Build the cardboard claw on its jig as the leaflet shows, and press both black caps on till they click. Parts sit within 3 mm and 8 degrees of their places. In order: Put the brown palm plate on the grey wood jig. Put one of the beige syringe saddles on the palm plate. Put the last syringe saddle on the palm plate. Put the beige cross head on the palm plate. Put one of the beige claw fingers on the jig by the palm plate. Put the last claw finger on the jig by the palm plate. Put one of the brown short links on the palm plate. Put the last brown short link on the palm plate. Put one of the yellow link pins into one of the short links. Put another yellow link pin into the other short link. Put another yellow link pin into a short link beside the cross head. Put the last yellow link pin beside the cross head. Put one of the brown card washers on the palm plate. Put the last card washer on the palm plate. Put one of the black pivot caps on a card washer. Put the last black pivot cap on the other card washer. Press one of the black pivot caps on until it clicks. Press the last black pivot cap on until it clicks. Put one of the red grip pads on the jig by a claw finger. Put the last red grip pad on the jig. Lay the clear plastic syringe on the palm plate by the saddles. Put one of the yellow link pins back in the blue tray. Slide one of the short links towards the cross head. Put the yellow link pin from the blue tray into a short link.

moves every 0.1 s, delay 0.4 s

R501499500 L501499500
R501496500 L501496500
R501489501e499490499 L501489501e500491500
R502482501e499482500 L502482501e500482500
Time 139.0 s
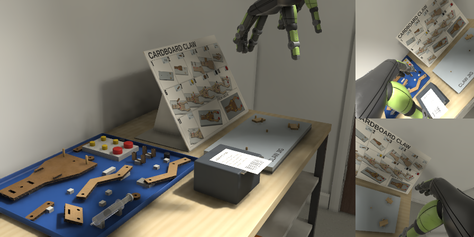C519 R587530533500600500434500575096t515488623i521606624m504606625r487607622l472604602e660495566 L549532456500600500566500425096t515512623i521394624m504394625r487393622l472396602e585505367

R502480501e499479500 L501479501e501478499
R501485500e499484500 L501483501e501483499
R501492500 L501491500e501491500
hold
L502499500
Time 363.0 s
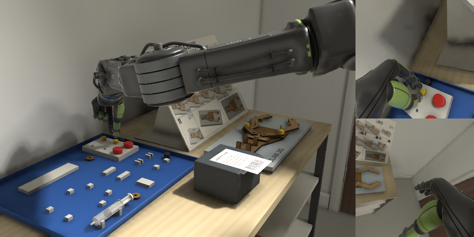C519 R634521512500600500471500596096t515488623i521606624m504606625r487607622l472604602e715492501 L458596507498600505531505405007t515467624i524448626m507442625r490460566l479461559e496537413

L501501499i500488499m500489500
L501502499i500493500l500500499
L502501500
hold
hold
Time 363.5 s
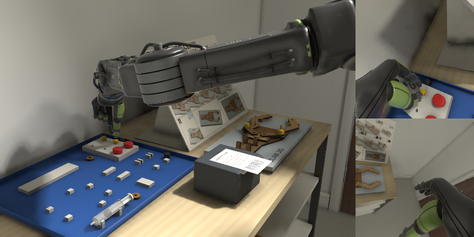C519 R634521512500600500471500596096t515488623i521606624m504606625r487607622l472604602e715492501 L458596507498600505531505405015t515469624i523441626m506438625r490460566l479461560e496537413

L501498499
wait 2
L502502499500499500500
L502506499
L502508500
L501507500
L501505499
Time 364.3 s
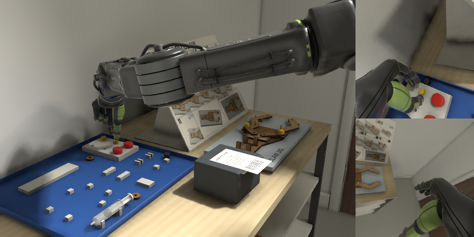C519 R634521512500600500471500596096t515488623i521606624m504606625r487607622l472604602e715492501 L458597507498600505531505405024t515473624i523434626m506434625r490460566l478461559e496537413

L501503499
hold
hold
hold
Lt500495500i500506500m500505500
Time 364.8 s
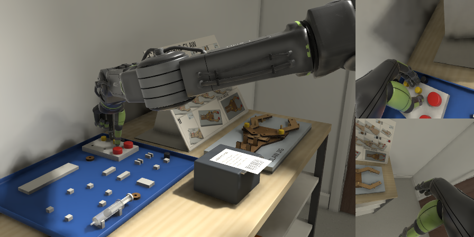C519 R634521512500600500471500596096t515488623i521606624m504606625r487607622l472604602e715492501 L458602507499600505531505405024t515473624i523434626m506434625r490460566l478461559e497539414

L501500500
Lt500495500i500506500m500505500
L501499500t500496500i500506500m500505500
L501498500t500496500i500506500m500505500
L501495500t500496500i500506500m500505500
L501492500i500507499m500505500
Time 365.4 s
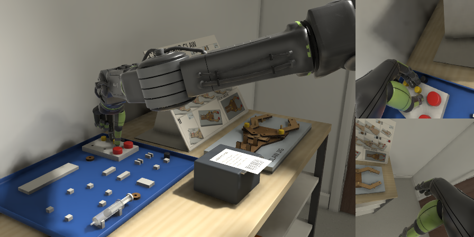C519 R634521512500600500471500596096t515488623i521606624m504606625r487607622l472604602e715492501 L458602507499600505532505405018t515470624i524438626m506437625r490460566l478461559e497539414

L501489500t500496499i500503499m500501499
L501487499t501491497i499503498m500503498r500499498l500500498
L501486499t501488496m500503497r500500497l501500497
L501490500t501490497m500505498r500500497
Lt501490497i499506498m500506497r500500497l501499497
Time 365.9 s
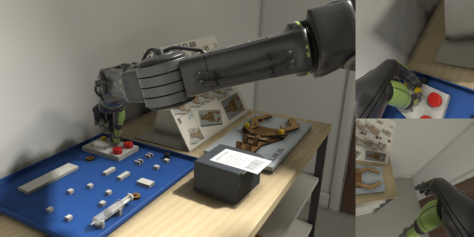C519 R634521512500600500471500596096t515488623i521606624m504606625r487607622l472604602e715492501 L458601507499600505531505405008t515467625i524446626m506443626r490460566l478461559e497539414

Lr500500497
Lr500500497l500499498
L502496499r500500497l500500498
L502487499
L504478498r500499497l500499498
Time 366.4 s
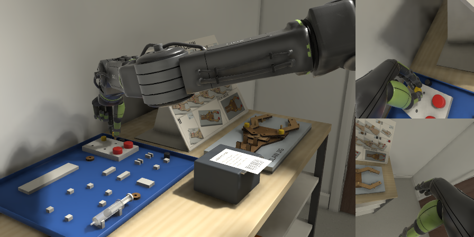C519 R634521512500600500471500596096t515488623i521606624m504606625r487607622l472604602e715492501 L458596507498600505532505405006t515465624i524445625m507442625r490460563l479461556e496537413

L517478493
L532483487500502501500
L543489483500504501500r499499499l500499499
L547493481499504500500
L548496481499504500500
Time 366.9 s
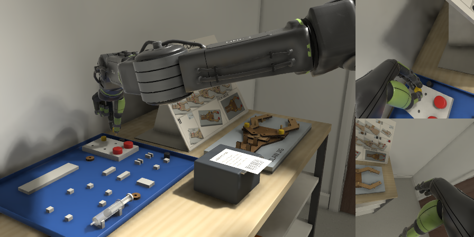C519 R634521512500600500471500596096t515488623i521606624m504606625r487607622l472604602e715492501 L459592507499600505532505405005t515465624i525446625m507443625r490460559l479460553e496535412

L549498482499504500500r500499499
L550499483499504500500
L550499486499504500500
L551499490499504500500
L551499495499504500500
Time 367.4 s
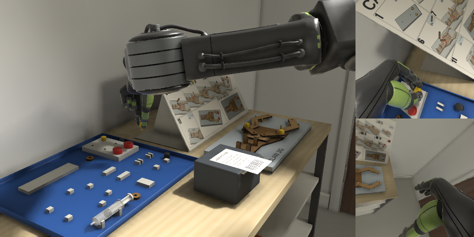C519 R634521511500600500471500596096t515488623i521606624m504606625r487607622l472604602e715492501 L480586498496600505526505404005t515465624i525446625m507443625r490458557l478458551e494527397

L551499500499504500500
L551499505499504501500e498512519
L550499510500504501500
L548498515500504501500
L547499517499504500500
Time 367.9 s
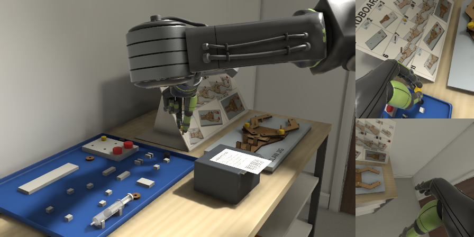C519 R634521512500600500471500596096t515488623i521606624m504606625r487607622l472604602e715492501 L507587491495600504519504402005t515465624i525446625m507443625r490458556l478458551e495525393

L546499520499504500500
L546499522500504501500
L545500522500504502500
L541501520500503501500
L536502518500502501500
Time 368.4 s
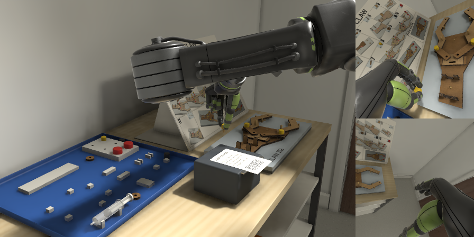C519 R634521512500600500471500596096t515488623i521606624m504606625r487607622l472604602e715492501 L534587497494600503512504401005t515465624i525446625m507443625r490458556l478458551e495535409

L529504513
L521507509500501500500
L511509504
L503509500e502502501
L500505499e500500499
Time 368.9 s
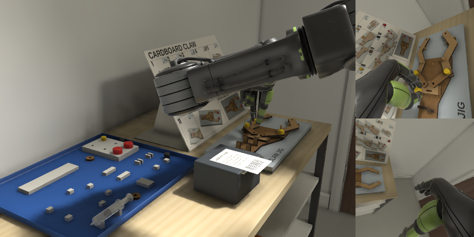C519 R634521512500600500471500596096t515488623i521606624m504606625r487607622l472604602e715492501 L557588509492600503506503400005t515465624i525446625m507443625r490458556l478458551e504548432

Le500499500
hold
hold
hold
Lt502490497m499507497
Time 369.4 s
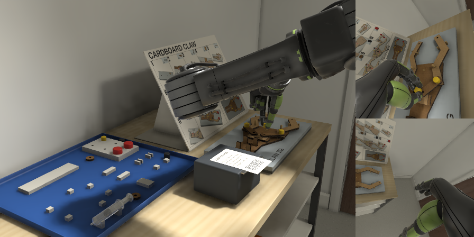C519 R634521512500600500471500596096t515488623i521606624m504606625r487607622l472604602e715492501 L563592512492600502505503400005t515465624i525446625m507443625r490458556l478458551e508551437

L500500499
hold
hold
L500499499
hold
hold
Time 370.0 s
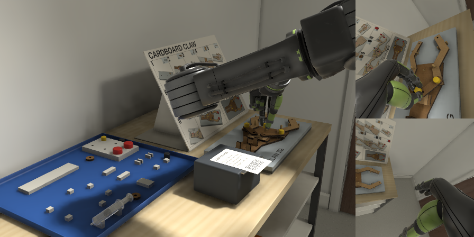C519 R634521512500600500471500596096t515488623i521606624m504606625r487607622l472604602e715492501 L563592512492600503505503400005t516465624i525446625m506443625r490458556l478458551e508551437

L500500500500499500500
L499501500499499500500
L499502500
L500502500
L501503499
L500502499
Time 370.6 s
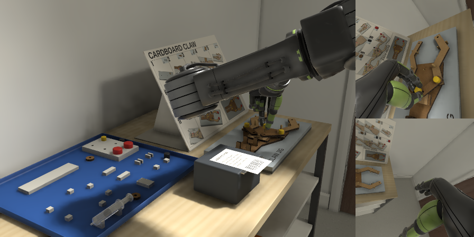C519 R634521512500600500471500596096t515488623i521606624m504606625r487607622l472604602e715492501 L562593512492600502506503400005t517465624i525446625m506444625r490458556l478458551e508551437

L500502499
Lt500490497m500505498
hold
hold
L500499499
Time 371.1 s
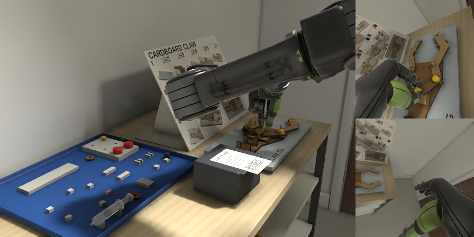C519 R634521512500600500471500596096t515488623i521606624m504606625r487607622l472604602e715492501 L562594512492600501506502400005t517465624i525446625m506444625r490458556l478458551e508552437

L500498500
L500497501499500498500
L499496501498500496500
L499498500
L500501500500500499500
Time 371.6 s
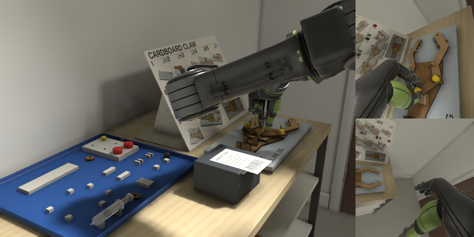C519 R634521512500600500471500596096t515488623i521606624m504606625r487607622l472604602e715492501 L562595512492600501506502400005t516465624i525446625m506443625r490458556l478458551e508552437

L500502499
L500501499
Lt499490497
hold
hold
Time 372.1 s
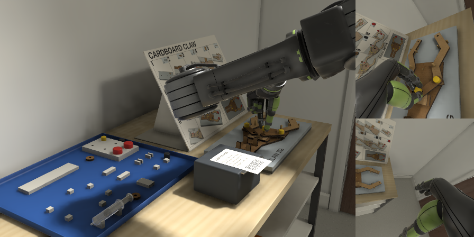C519 R634521512500600500471500596096t515488623i521606624m504606625r487607622l472604602e715492501 L562594513496600499506500400005t516465624i525446625m506443625r490458556l478458551e508551437

L502500498502500502500
L503501497503500504500
L502502497502500503500
L501503499
L500503499
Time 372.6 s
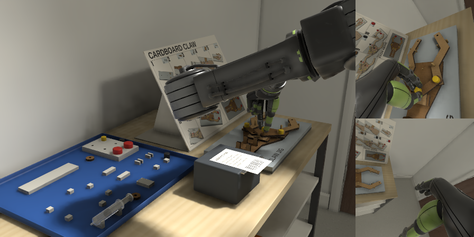C519 R634521512500600500471500596096t515488623i521606624m504606625r487607622l472604602e715492501 L562595513496600500506500400005t516465624i524447625m506443625r490458556l478458551e508552436

L500503499
hold
hold
hold
L500499499
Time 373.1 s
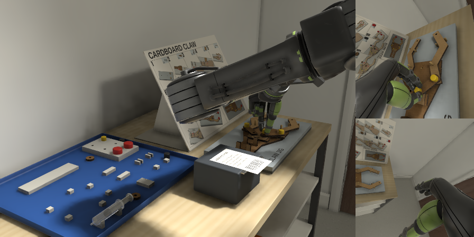C519 R634521512500600500471500596096t515488623i521606624m504606625r487607622l472604602e715492501 L562597512492600502506503400005t516465624i524447625m506443625r490458556l478458551e509553436

hold
L499499498
hold
L499499498
hold
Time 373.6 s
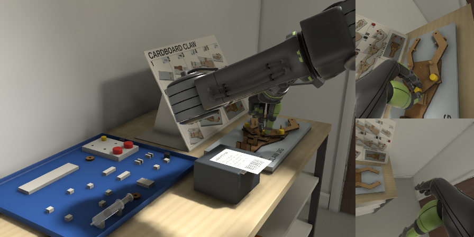C519 R634521512500600500471500596096t515488623i521606624m504606625r487607622l472604602e715492501 L562597512492600502506503400005t516465624i524447625m506443625r490458556l478458551e509553436

hold
hold
Lt500495499i499502500m500503499
Lt501500500i500501500m500501500
Lt500502500i500498500m500498500
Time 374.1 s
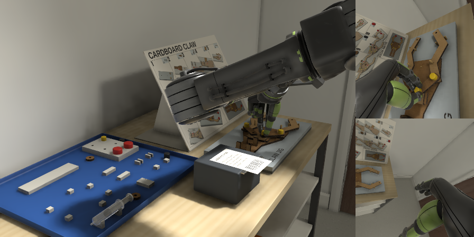C519 R634521512500600500471500596096t515488623i521606624m504606625r487607622l472604602e715492501 L562597512492600502506503400005t516465624i524447625m506443625r490458556l478458551e508553435

Lt500504500i500496500m500496500
Lt499508499i501488499m500491499r500501502l500501501
Lt499507500i500488500m500492500r500503503l500500503
Lt500503500i499492500m500495500r500501506l500501504
Lr500501504
L501498499r500500503l501502505
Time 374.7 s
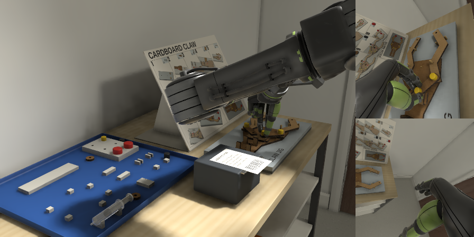C519 R634521512500600500471500596096t515488623i521606624m504606625r487607622l472604602e715492501 L562597512492600502506503400012t516469624i524444626m506440625r490458556l478458551e508553435

L501496499t500499500r500500502l501502503
L500492499r500500502l501501503
L500488499r500500502
L497487497r500500502
L490488494r500500502l500500501
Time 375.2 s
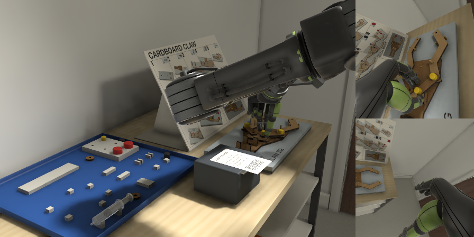C519 R634521512500600500471500596096t515488623i521606624m504606625r487607622l472604602e715492501 L562597511492600502506503400025t515473624i524434625m506434625r490460562l478460557e508553435

L479490489500499500500
L469493483500497500500
L460497477500496499500e481480461
L456498475501495499500e481475455
L453499475501494499500
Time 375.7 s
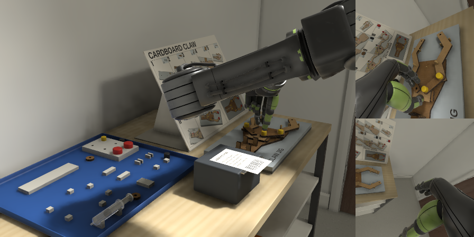C519 R635521512500600500471500596096t515488623i521606624m504606625r487607622l472604602e715492501 L559591510492600503506503400024t515473624i524434625m506434625r490460566l479461559e506550434

L453499476500494499500
L452499479500494499500
L451498483501494499500
L450499488501494499500
L448499493500494499500
